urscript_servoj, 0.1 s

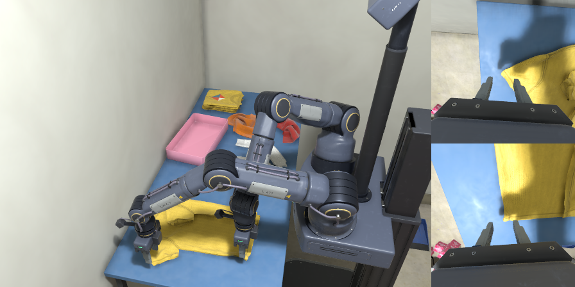R joints -49 79 7 81 -31 41 78, 324 213 72, 0 0 -100, 0 -100 0, 43. L joints 7 71 -15 52 -7 54 -7, 629 308 67, 0 -1 -100, 0 -100 1, 46. Torso joints 592. Base. Camera 163 1032 1159, 23 -76 -60, -96 -27 -3
servoj([-0.8476, 1.3721, 0.1296, 1.4060, -0.5331, 0.7178, 1.3575]) # right
rq_move(154) # right
servoj([0.1197, 1.2326, -0.2554, 0.9093, -0.1213, 0.9438, -0.1297]) # left
rq_move(148) # left
set_torso([0.592])
set_base([0.000, 0.000, 0.0000])

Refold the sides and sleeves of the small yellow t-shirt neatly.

servoj([-0.8454, 1.4129, 0.1176, 1.3891, -0.5382, 0.6917, 1.3582]) # right
servoj([0.1339, 1.2641, -0.2539, 0.8989, -0.1215, 0.9197, -0.1324]) # left
set_base([0.000, 0.000, 0.0001])
